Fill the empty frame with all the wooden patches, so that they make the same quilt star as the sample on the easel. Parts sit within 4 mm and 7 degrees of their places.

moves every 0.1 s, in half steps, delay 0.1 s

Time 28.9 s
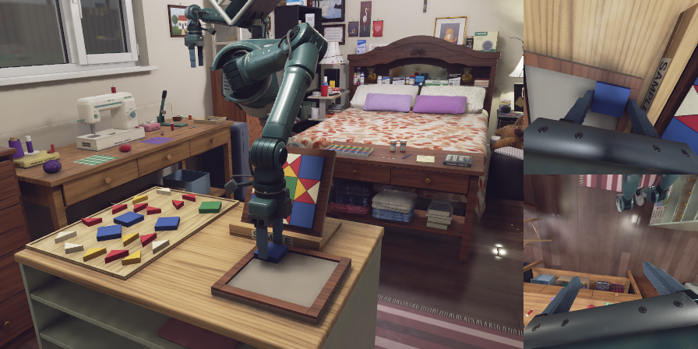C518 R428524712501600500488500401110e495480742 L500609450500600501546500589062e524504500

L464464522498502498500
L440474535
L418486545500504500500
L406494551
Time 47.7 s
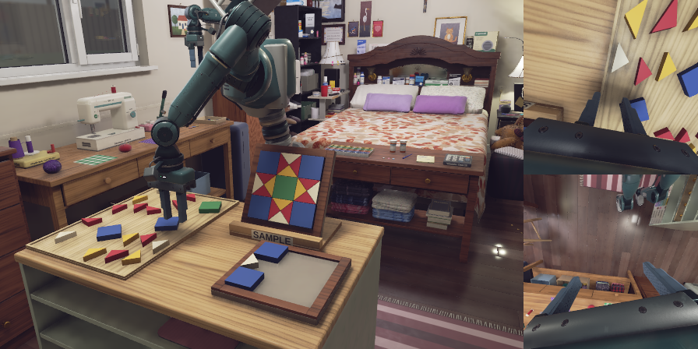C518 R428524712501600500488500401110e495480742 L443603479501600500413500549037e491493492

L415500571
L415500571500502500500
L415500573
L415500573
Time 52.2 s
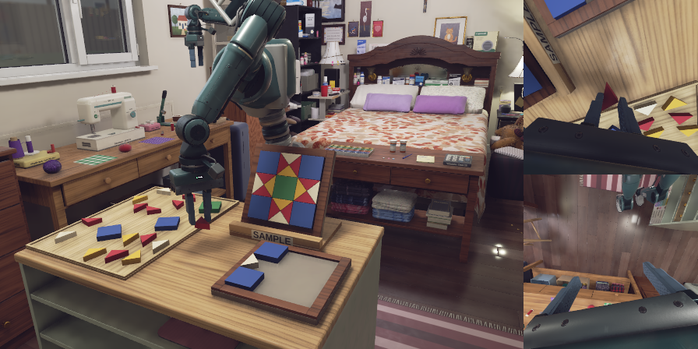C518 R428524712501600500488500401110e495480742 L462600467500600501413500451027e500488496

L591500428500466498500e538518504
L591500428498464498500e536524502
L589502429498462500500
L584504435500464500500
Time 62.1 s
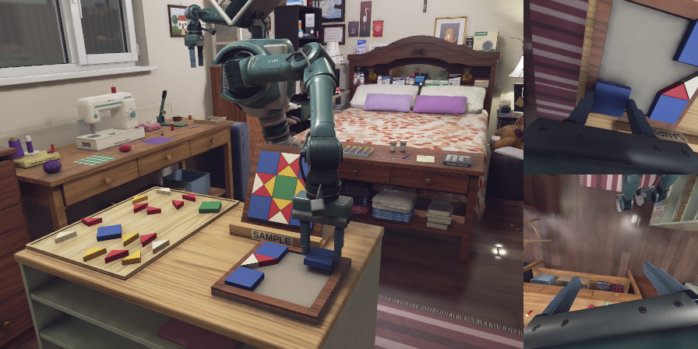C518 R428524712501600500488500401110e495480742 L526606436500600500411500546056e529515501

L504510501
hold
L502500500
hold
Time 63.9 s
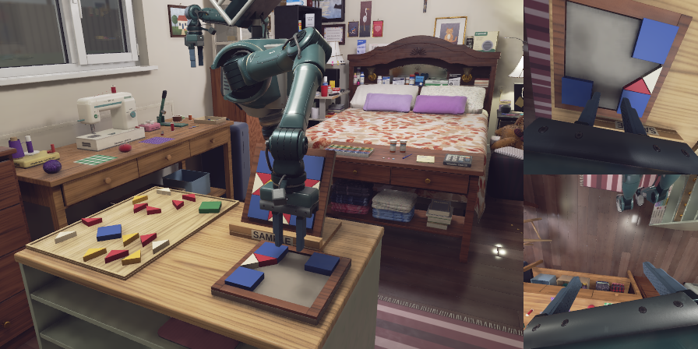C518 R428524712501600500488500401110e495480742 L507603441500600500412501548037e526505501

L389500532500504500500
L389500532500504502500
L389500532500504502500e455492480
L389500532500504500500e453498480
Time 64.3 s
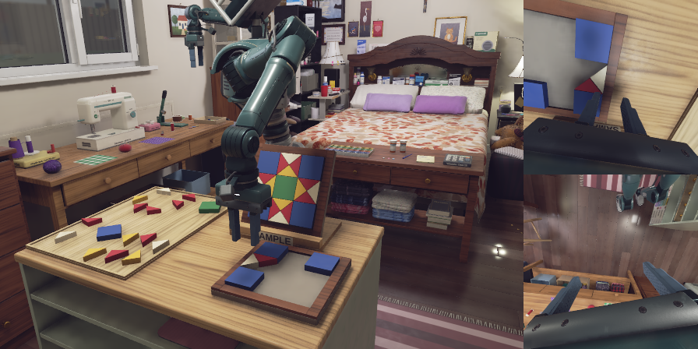C518 R428524712501600500488500401110e495480742 L484603448500600500414500551037e516500497

L387500532e449504477
L389500532500504500500
L389500532
L389500532500504500500
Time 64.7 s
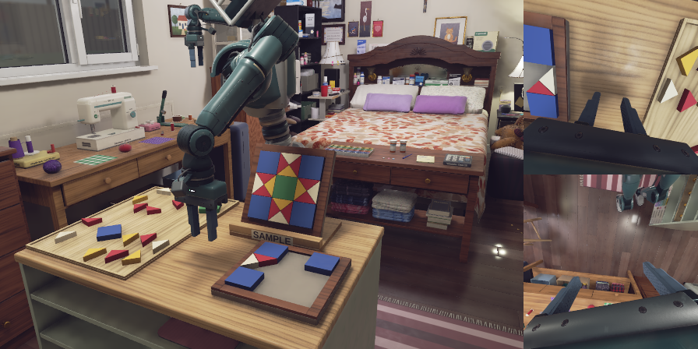C518 R428524712501600500488500401110e495480742 L464603454501600500415500553037e505500492

L390500530500504500500
L388500530500504502500
L387500532500504502500e446542483
L389500532500504500500
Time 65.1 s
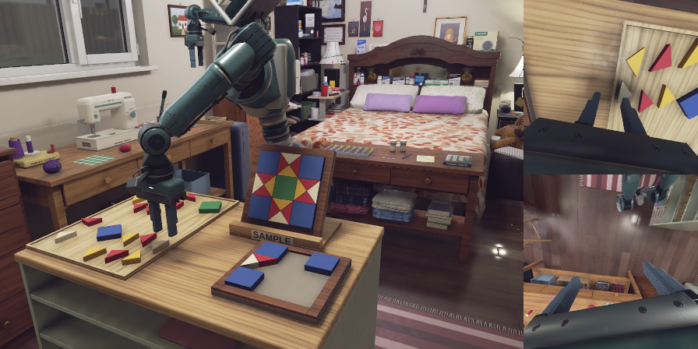C518 R428524712501600500488500401110e495480742 L438603462500600500417500555037e493504488

L387498532
L390500530500504500500
L389500532
L389500532500504502500
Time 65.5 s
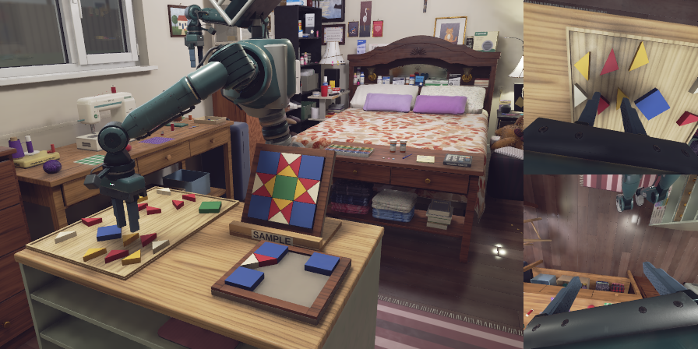C518 R428524712501600500488500401110e495480742 L417603468501600500418500557037e480515486

L389500532500504502500
L389500532500504500500
L392504531500504500500
L396506529
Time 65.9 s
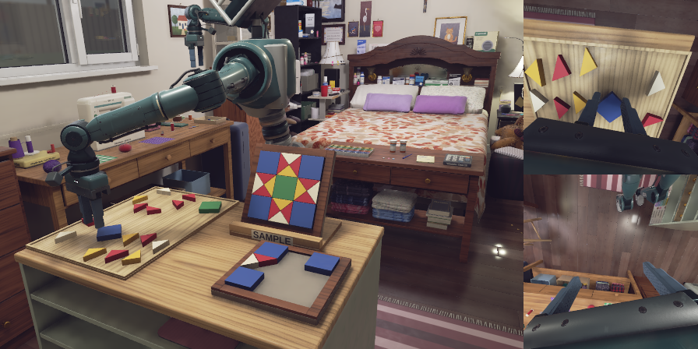C518 R428524712501600500488500401110e495480742 L395603475500600500420500559037e463528488

L413514526500504500500e414534543
L434518520
L460522510498504502500
L481524505
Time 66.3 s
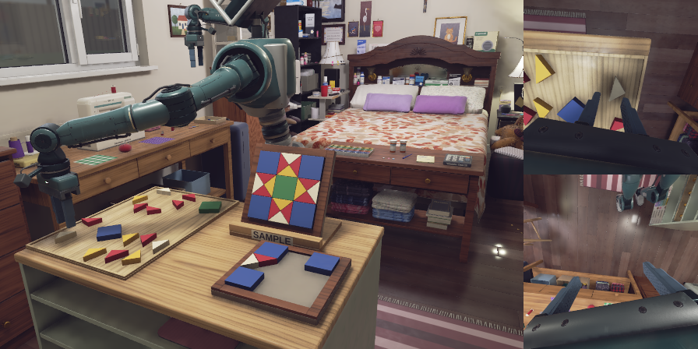C518 R428524712501600500488500401110e495480742 L373605481501600501421500562037e445536497

L492516501
hold
hold
hold
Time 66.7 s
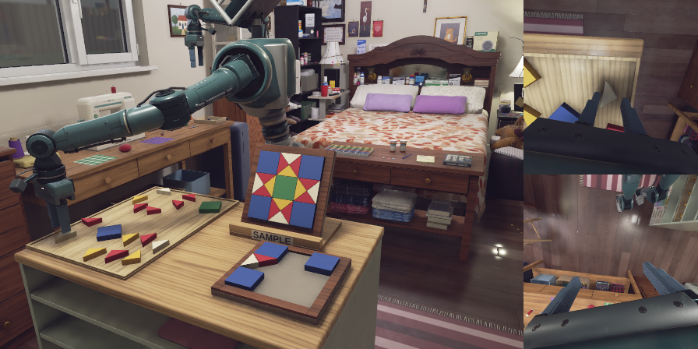C518 R428524712501600500488500401110e495480742 L370608482500600500422500563037e442538499

L502510498
L502520498
L502520498
L500512500500500500485
L500506500
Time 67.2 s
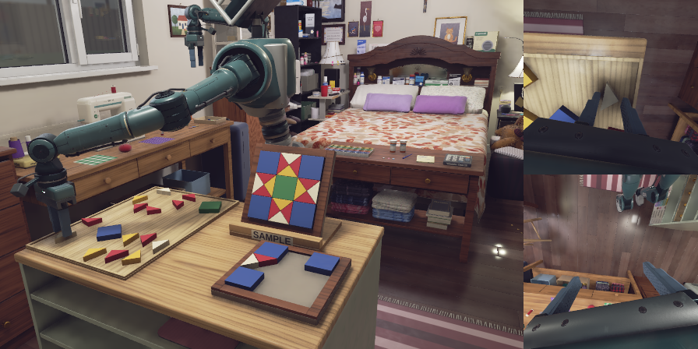C518 R428524712501600500488500401110e495480742 L371611482500600500422500563037e442539499

L500504502
hold
hold
L500482500500500500494
L506462499500498500500
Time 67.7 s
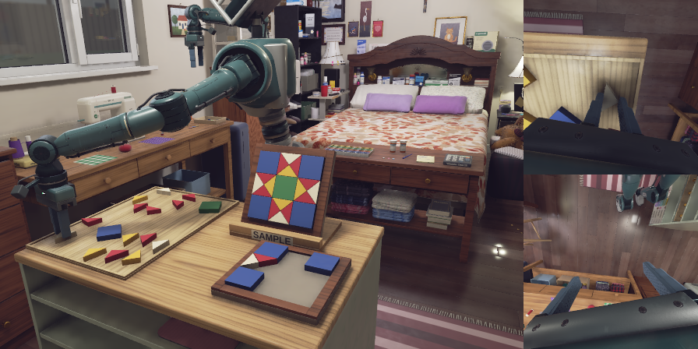C518 R428524712501600500488500401110e495480742 L371612482500600500422500563027e442540499

L528446492500484500500
L555446487500472500500
L582460479500464500500
L604478474502464500500
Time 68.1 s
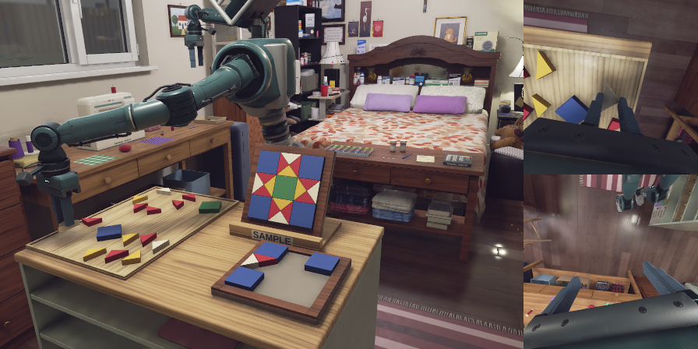C518 R428524712501600500488500401110e495480742 L376603480500600500416500554027e449534494

L614492472502464498500
L616498472502464498500
L616500472500464498500
L614500472500464500500e586438494
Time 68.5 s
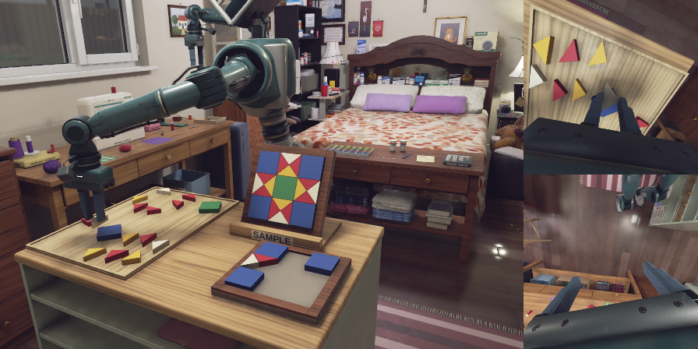C518 R428524712501600500488500401110e495480742 L398600475500600500405500531027e469523486

L616500472500464500500e581442501
L614500472502464500500e576442508
L614500472502464498500
L614500472500464500500
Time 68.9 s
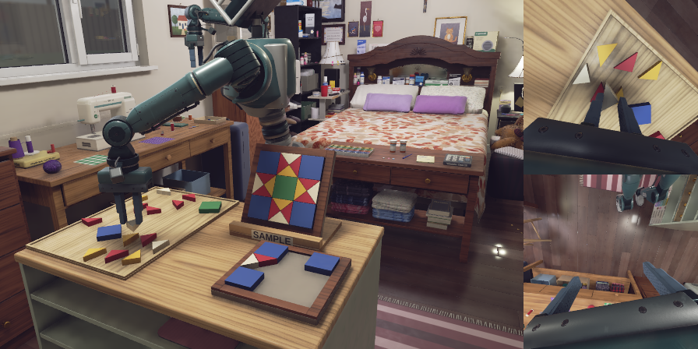C518 R428524712501600500488500401110e495480742 L422600469500600500400500505027e487510486

L614500472500464500500
L614500472500464500500
L614500472500464498500e557470524
L614500472500464498500e557480524
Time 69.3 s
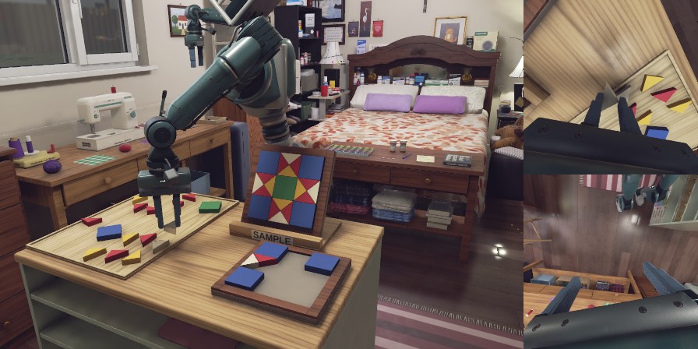C518 R428524712501600500488500401110e495480742 L446600463499600500402499479027e499499491

L616500471500464500500
L614500470500464500500
L616500472500464500500
L614500472500466498500e549500524
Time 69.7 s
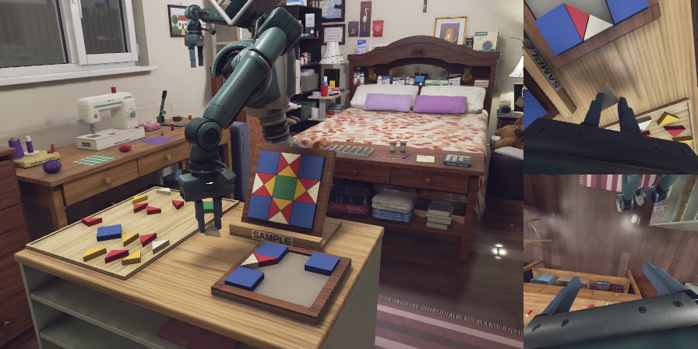C518 R428524712501600500488500401110e495480742 L470600457500600500411500454027e511495496

L614500472500464498500e551506525
L612500472500464500500
L610502473500464500500
L605506475500464500500
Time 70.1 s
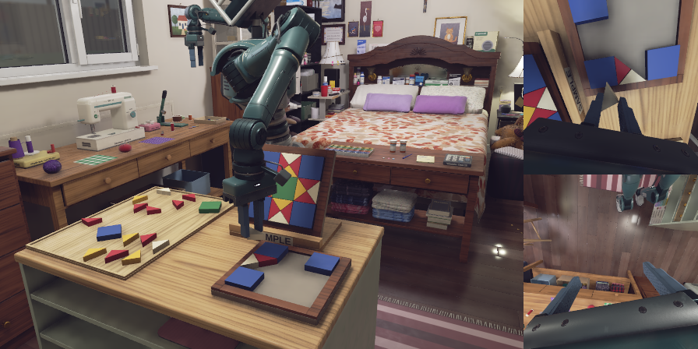C518 R428524712501600500488500401110e495480742 L494600451500600500426500433027e521496501

L589512478500464498500
L570518483500466498500
L542522489500472498500e510522500
L521522495500480500500
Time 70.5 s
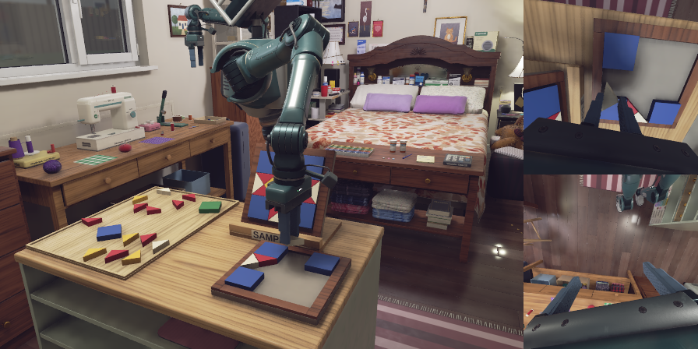C518 R428524712501600500488500401110e495480742 L512602446500600500445500416027e526499503

L509514497
L502504498500496500500
hold
hold
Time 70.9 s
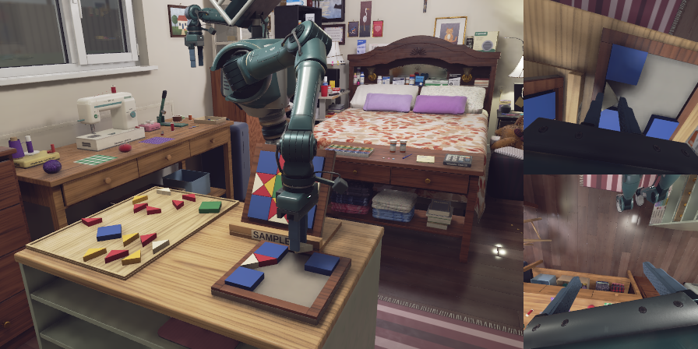C518 R428524712501600500488500401110e495480742 L515605446500600501453500412027e527502502

L500504502
L500510502
L500518502
L500524500
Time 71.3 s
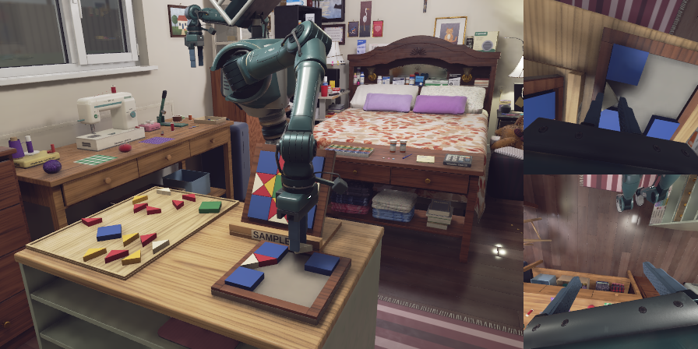C518 R428524712501600500488500401110e495480742 L515606446500600501454500411027e527503502

L502520500
L502510502
hold
L500502502
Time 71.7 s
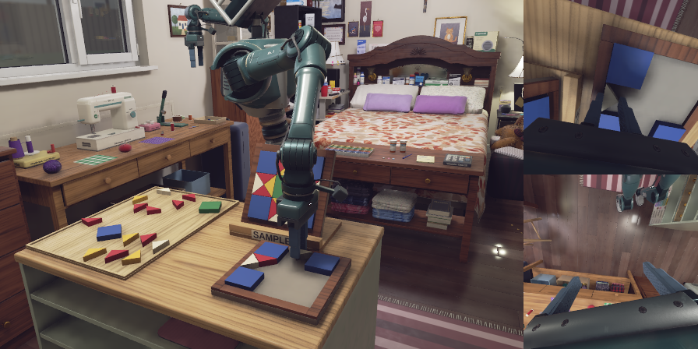C518 R428524712501600500488500401110e495480742 L515610446500600500454500411027e527505501

hold
L500502500500500500510
L500502500500500500507
hold
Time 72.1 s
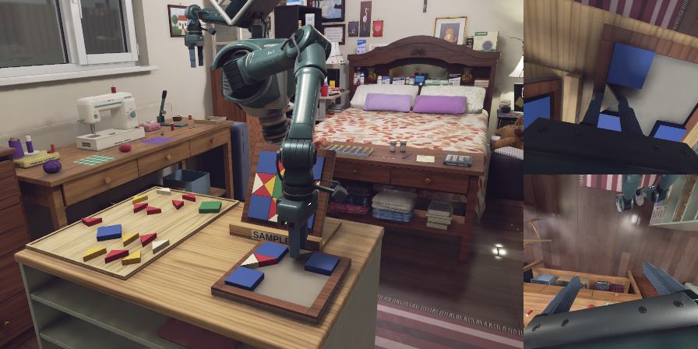C518 R428524712501600500488500401110e495480742 L515610446500600500454500411029e527505501

hold
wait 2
L493482503500504500500
L484466510500510500500
L465464527500520500500
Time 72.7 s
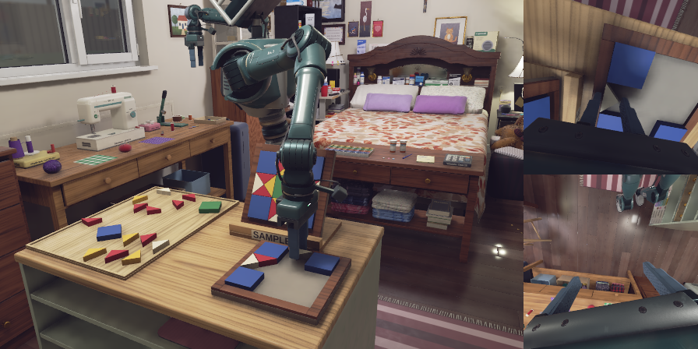C518 R428524711501600500488500401110e495480742 L515609446500600500453500412034e527504502

L442472543500528500500
L422484554500534500500e485458508
L411494560500536500500e476464500
L406498564500536500500e468468495
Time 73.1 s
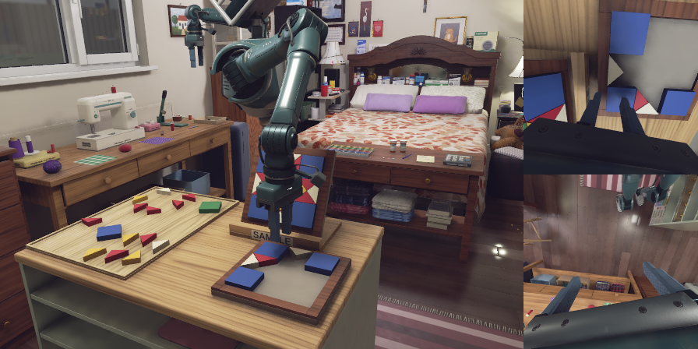C518 R428524712501600500488500401110e495480742 L506603453500600500440500420034e524495504

L406500566500534500500e461470490
L406500566500534500500e458476487
L406500566502536500500
L406500566502536500500
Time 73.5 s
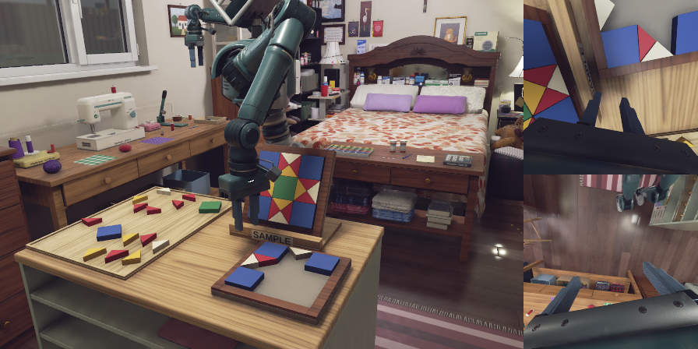C518 R428524712501600500488500401110e495480742 L485603468501600500420500440034e517488502

L406500566500536502500
L406500566500534502500e450498482
L408500566500534500500e453510480
L408500564500534500500e455518478
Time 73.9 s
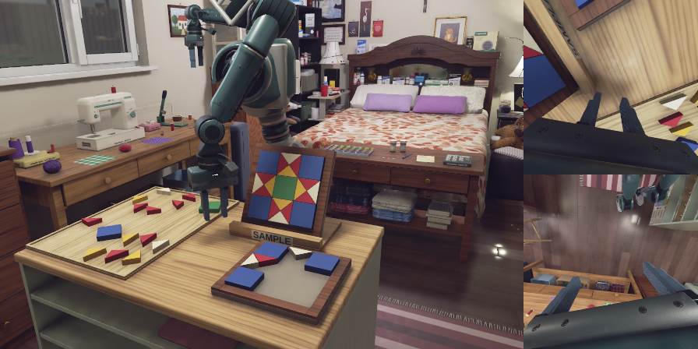C518 R428524712501600500488500401110e495480742 L465603482500600500407500463034e505486498

L406502566502536500500
L406500566502536500500
L406500566500534500500
L408500566500534502500
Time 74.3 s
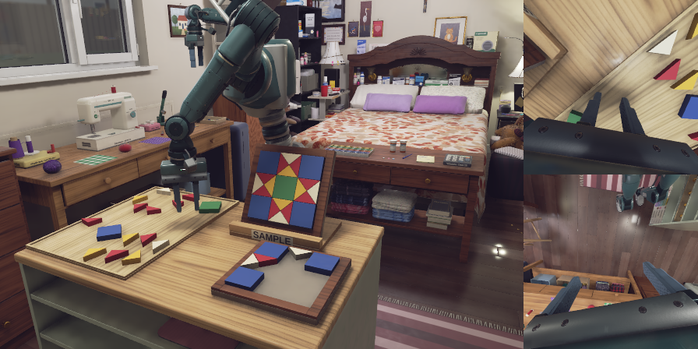C518 R428524712501600500488500401110e495480742 L446603496501600500401501488034e495491493

L406502566500536502500
L406500564500536500500
L406500564500534500500
L410502564500534500500
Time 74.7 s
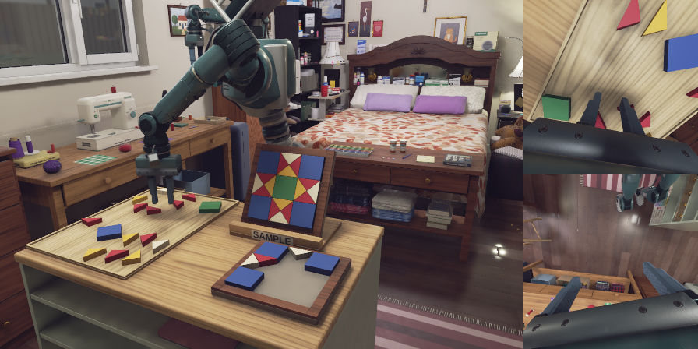C518 R428524712501600500488500401110e495480742 L426603509500600500401500513034e483503488

L415506561500534500500
L427514551502536500500
L443520539502534502500
L466522525500528502500
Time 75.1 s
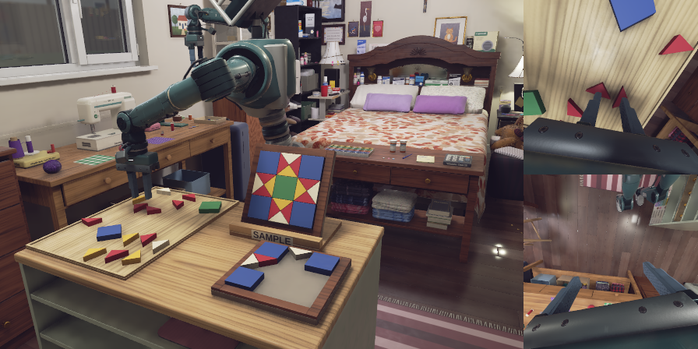C518 R428524712501600500488500401110e495480742 L409604522501600500407501537034e470522486

L482522513500520502500
L493514505500512500500
L500506500500504500500
hold
